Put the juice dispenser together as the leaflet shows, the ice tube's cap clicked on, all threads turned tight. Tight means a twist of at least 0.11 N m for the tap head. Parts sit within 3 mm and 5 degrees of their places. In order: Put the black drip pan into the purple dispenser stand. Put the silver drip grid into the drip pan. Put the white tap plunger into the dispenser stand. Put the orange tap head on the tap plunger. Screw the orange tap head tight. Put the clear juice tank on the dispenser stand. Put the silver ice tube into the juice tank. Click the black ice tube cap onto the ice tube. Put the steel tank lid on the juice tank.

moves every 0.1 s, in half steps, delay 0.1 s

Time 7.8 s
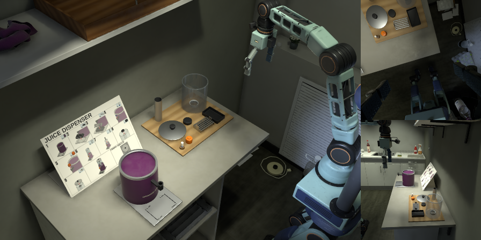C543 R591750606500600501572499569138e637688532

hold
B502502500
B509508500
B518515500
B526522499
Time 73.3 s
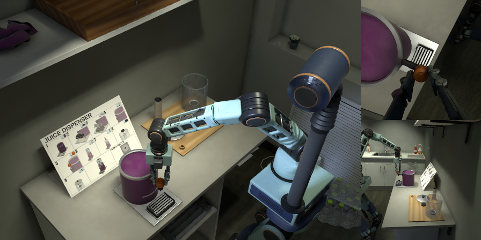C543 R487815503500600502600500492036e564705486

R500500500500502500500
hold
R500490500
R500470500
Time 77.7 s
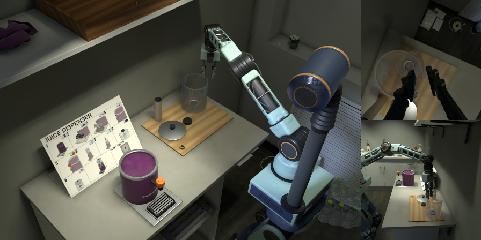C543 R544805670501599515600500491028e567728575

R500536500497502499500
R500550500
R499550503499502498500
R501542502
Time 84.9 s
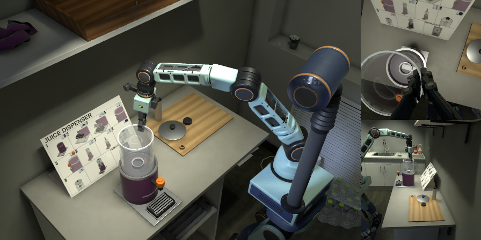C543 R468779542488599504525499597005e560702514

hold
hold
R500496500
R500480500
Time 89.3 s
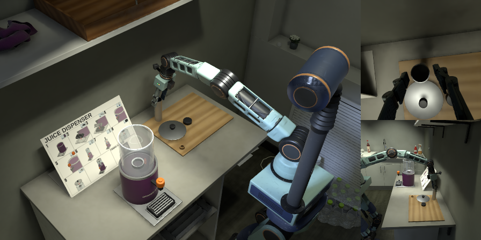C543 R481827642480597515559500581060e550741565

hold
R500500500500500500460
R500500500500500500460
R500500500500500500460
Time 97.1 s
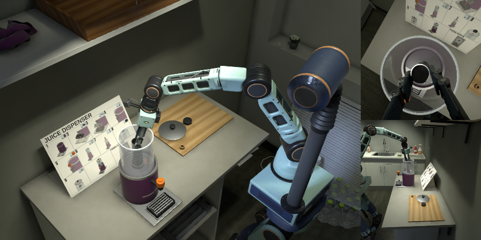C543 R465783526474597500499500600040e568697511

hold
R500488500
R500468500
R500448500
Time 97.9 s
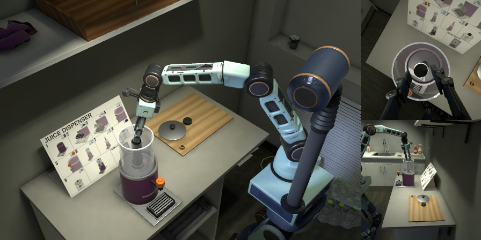C543 R465769526474597500499500600049e570695512

R535476573501494497500e518488519
R545506590501492497503e519490524
R543524591501490497500e516492528
R542538590501492497504
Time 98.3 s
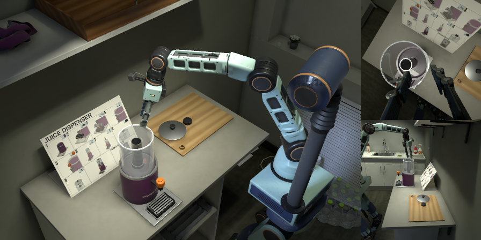C543 R472762540476597499494499600049e574693516

R542550585501492497500
R539556582501492497505
R539556582501492497500
R539556582501492497500
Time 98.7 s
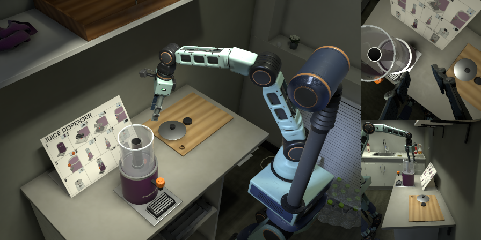C543 R483774561478598497487500599054e575693525

R541556581502492496500
R541556581502492496500
R539556582502492499500
R539556582502492499503
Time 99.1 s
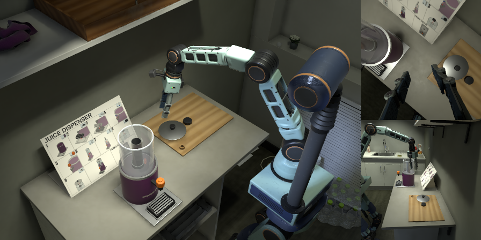C543 R491786579480598497480500598054e573695533

R539556582501492497500
R538556580501492497500e482524541
R539556582502492496500
R541554581503492498503
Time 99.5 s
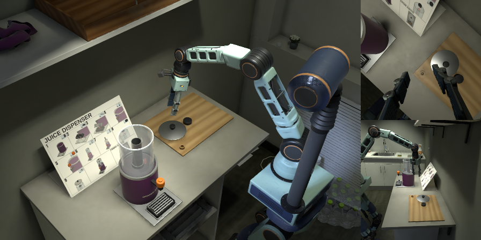C543 R500799597482598495474500597057e570701543

R542556583502492499500
R541556584502492499500
R538556580501492497500
R538556580501492497500
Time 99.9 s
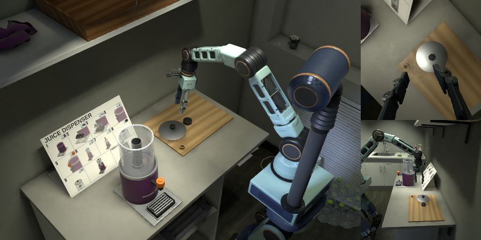C543 R508809613484599495469500595060e568706552

R541556581503492498500
R539560578503492498503
R534564574502492499500e494560555
R525574561502494499500
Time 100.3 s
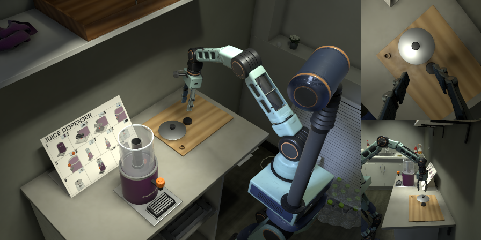C543 R517822630487599494462500593060e567717565

R513584537502496499500
R503576515
R496558505
R494532499
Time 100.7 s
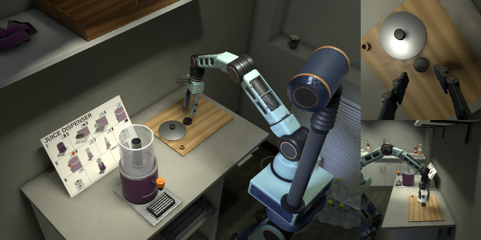C543 R520840640488599494459501591063e565731575

R498512497
hold
hold
hold
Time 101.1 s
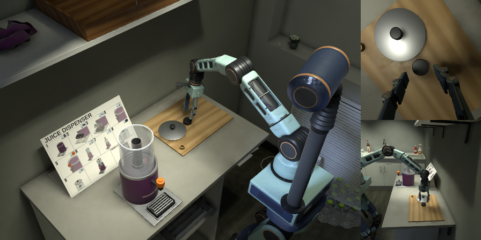C543 R520843639488599494459500591063e565732575

R496512498
R495526496
R494538495
R494538495
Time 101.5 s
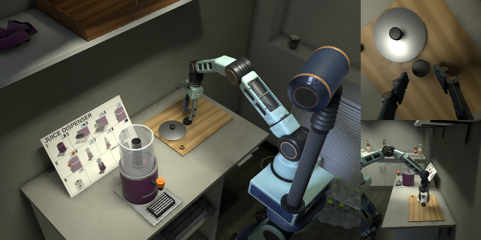C543 R519846639488599494459500591063e564733576

R495532496
R496524498
R497518499
R497514499
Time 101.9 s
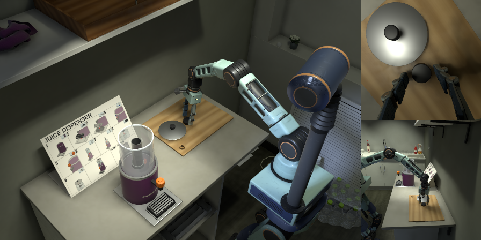C543 R518853638488599494459500591063e563737577

R499508498
hold
R500500500
R500500500500498500460
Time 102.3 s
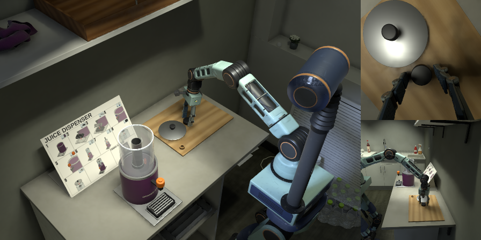C543 R518855638488599494459500591063e563738577

R500500500500498500460
R500500500500500500460
R500500500500500500460
R500500500500500500490
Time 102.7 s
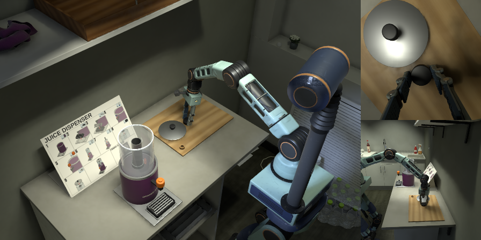C543 R518855638488599494459500591047e563738577

R500500500500500500490
R500498500500500500490
R500488500
R500474500
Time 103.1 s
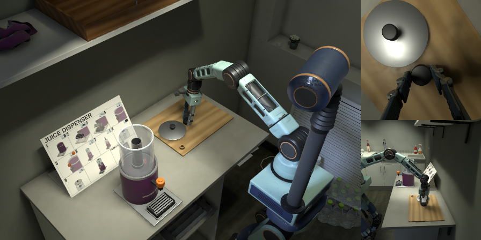C543 R518855638488599494458500591046e563738577

R500462500
R500458500
R500462500
R500472500
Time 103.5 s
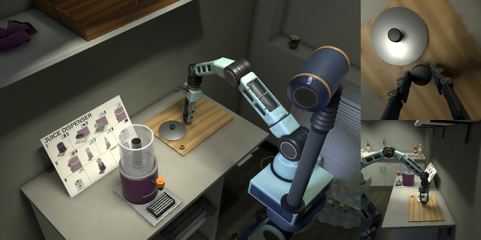C543 R518846638488599494459500591046e564733575

R500484500
hold
hold
hold
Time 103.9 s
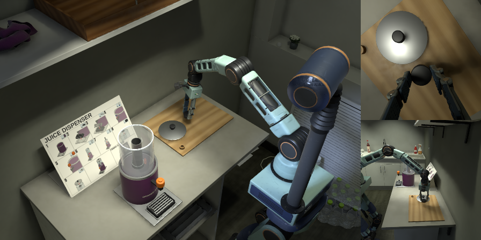C543 R518844638488599494458500591046e564732575

R494486487e493488486
R486470473500502500500
R475452454502506499500
R471442440499508498500
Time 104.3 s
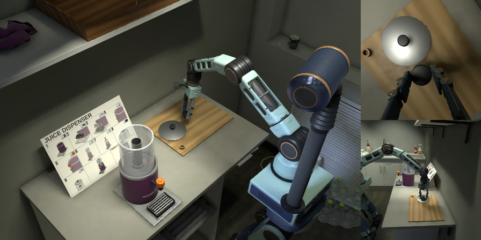C543 R515838632487599495460500592046e563726569

R467436431499508498500
R466434429499508498500
R465432427500510500500
R465432427498510501500
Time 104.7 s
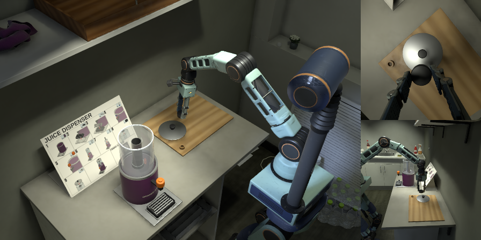C543 R507823617487599496467499594046e563714557

R466434429497510499500
R463434428499510498500
R463434428499508498500e502468443
R466434429499508498500
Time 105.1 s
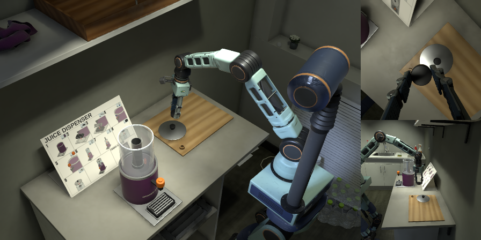C543 R500809601487599497474500597046e564706544

R464434430498510501500
R466434429500510500500
R465432427500510500500
R463434428500510500500
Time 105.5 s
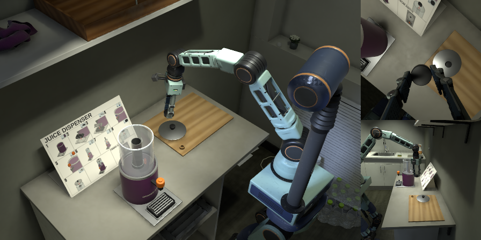C543 R492794586487599498482499598046e567700534

R466436429497508499500
R466434429497508499500
R466432429500510500500
R465434427500510500500
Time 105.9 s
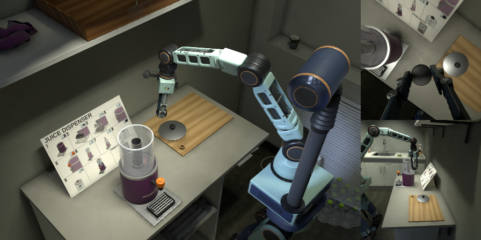C543 R484779570487599499489500599046e568697526

R466436429500510500500
R463436428497510499500
R462444424497508499500e484508470
R459456419500506500500
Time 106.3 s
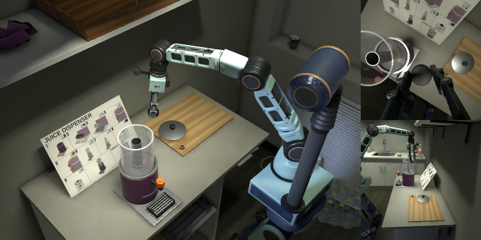C543 R477767556487599499496500600046e567697522

R456476411500504500500
R456496411
R458508415
R462512420
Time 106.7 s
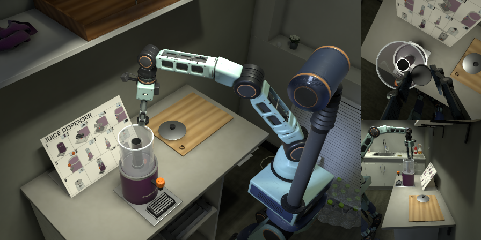C543 R467763535487599500498500600046e561701514

R471510437
R481508462
R491504484
R497500495
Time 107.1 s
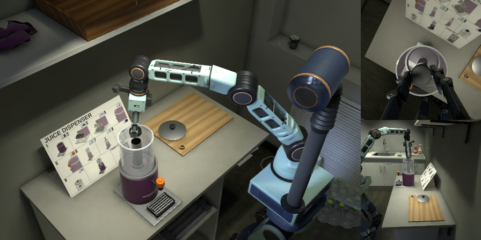C543 R462765526487599500498500600046e558704511

hold
hold
R501510502500500507500
R504522502501502512500
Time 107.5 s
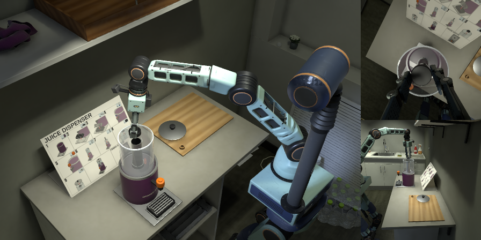C543 R462765525486599500498500600046e558704511

R509530503501502519500
R509536503500500522500
R508530502500500517500
R506522501500502510500
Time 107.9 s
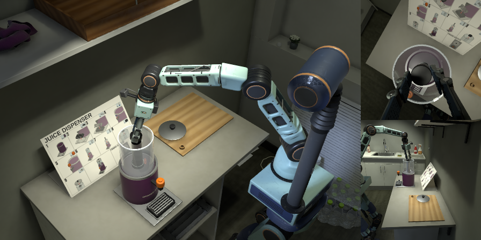C543 R464772526473596500499500600046e567697510

R503520501501500504500
R500516500
R496510501
R493504500
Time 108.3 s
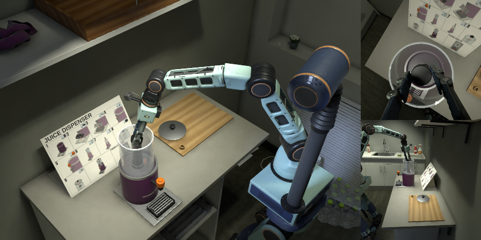C543 R464776526469595500499500600046e571695510

R493502500500500493500
R494504499501500487500
R494506499500500483500
R496506501499500481500
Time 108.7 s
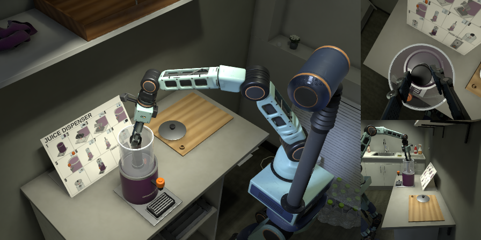C543 R463777526478597500499499600046e564699510

R498506501499500484500
R500510500500500490500
R502510499501500494500
R502510499
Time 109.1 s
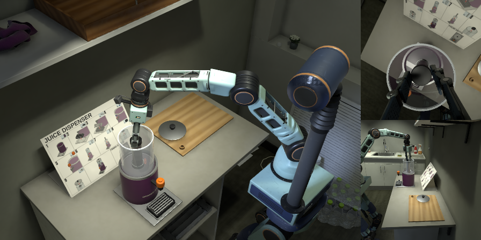C543 R462778526486599500499500600046e559703510

hold
hold
hold
R500512500
R500520500
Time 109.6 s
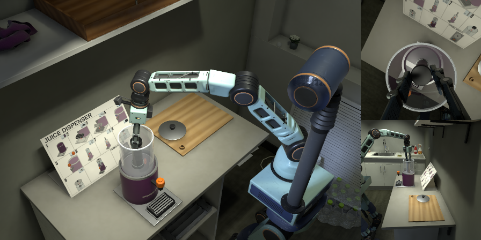C543 R463779526486599500499500600046e558704510

R500528500
R498534501
R498534501
R498534501
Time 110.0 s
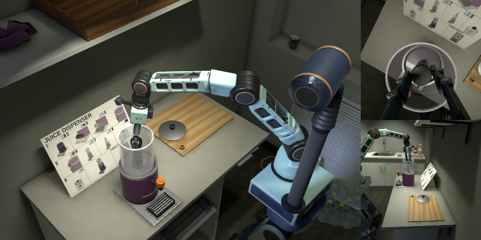C543 R463779526485599500499500600046e558703510

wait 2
R498518501
R498502501
R498480501
R500460500
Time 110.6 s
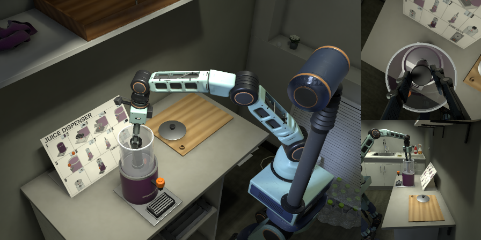C543 R462779526487599500499500600046e558704510

R502454499
R500466500
R500482500
R500494500e500502493
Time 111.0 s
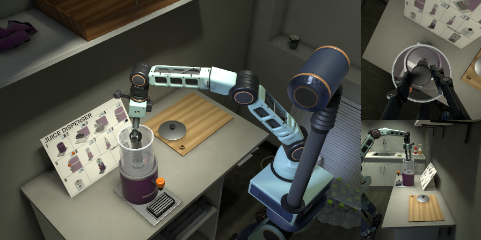C543 R463771526487599500499500600046e559703511

hold
hold
hold
R501512502
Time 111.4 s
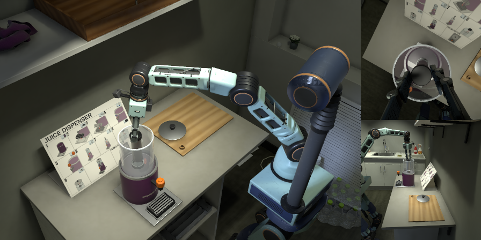C543 R463771526487599500499500600046e558704510

R500526500
R500528500
R500526500
R501522502
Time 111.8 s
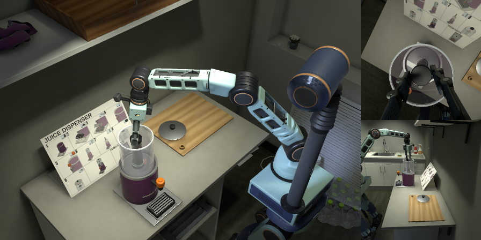C543 R463776526487599500499500600046e558704510

R503522501
R503512501
hold
R500500500
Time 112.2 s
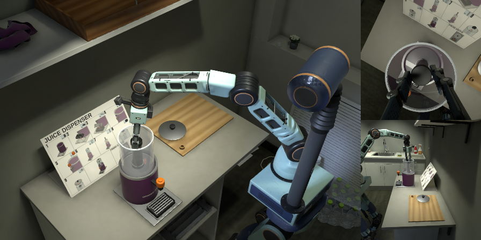C543 R463779526486599500499500600046e559704509

hold
R500500500500500500510
R500500500500500500509
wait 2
R500498500
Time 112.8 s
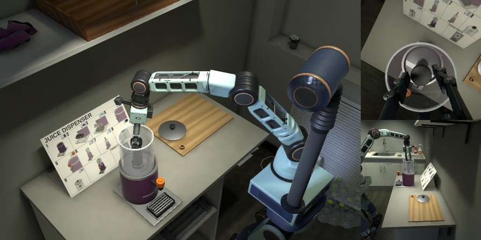C543 R463779526486599500499500600056e558704509

R500480500
R500458500
R501438502
R503430505
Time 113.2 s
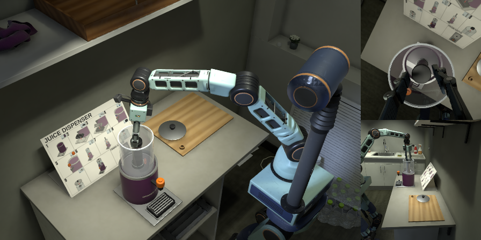C543 R463775526486599500499500600056e559703510

R513440533500502500500
R524460563500504500500
R534478588500506500500
R540494597499508498500
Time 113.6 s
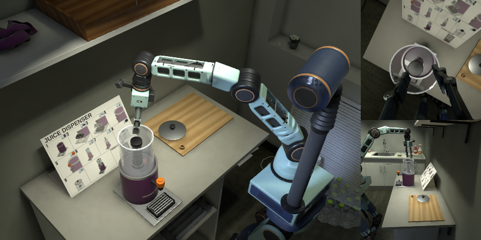C543 R466762535486599501501499600056e562701515

R540500601499508498500
R540500601500506500500
R539502599501506502500
R540508597502506499497e508498526
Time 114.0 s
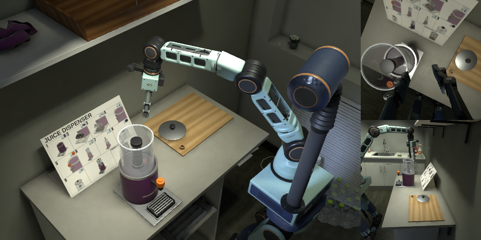C543 R474761555486599501506500600056e565699521

R537524593502506499500e501502523
R533544587500508500500
R530564576500508500500
R525578565502508499500
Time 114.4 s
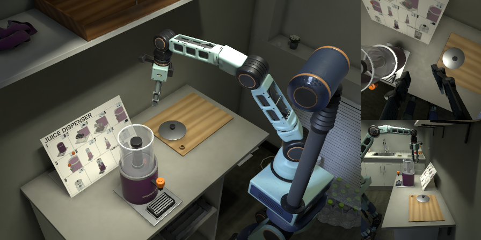C543 R483767575486599501511500599053e566699527

R524586559502506499500
R524588559503506501500
R525586561501508502500
R524586559500508500500
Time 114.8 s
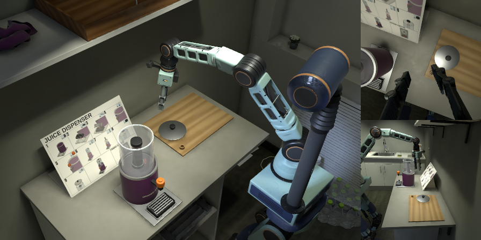C543 R488785589487599502515500599053e565701532

R524586559500506500500
R524586559503506501500
R524586559503508501500
R522586557500508500497e476538536
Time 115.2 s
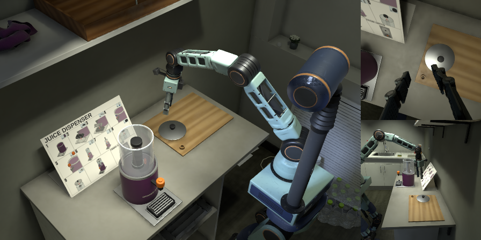C543 R493804602487599503521500598053e561707540

R522586557500506500500
R522584557501506502500
R521584551501506502500
R518578541
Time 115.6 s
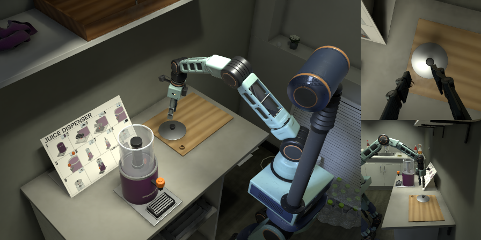C543 R498823614487599503526500597050e556716549

R511564524502502499500
R504542509
R500522500501502502500
hold
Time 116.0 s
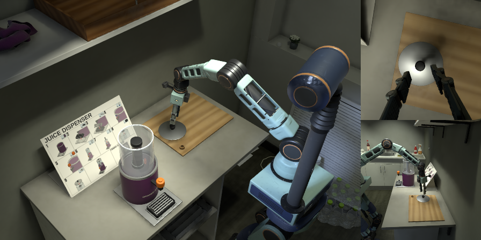C543 R501837620487599504527500596050e554723556

hold
hold
R496516501
R494532502500498500500
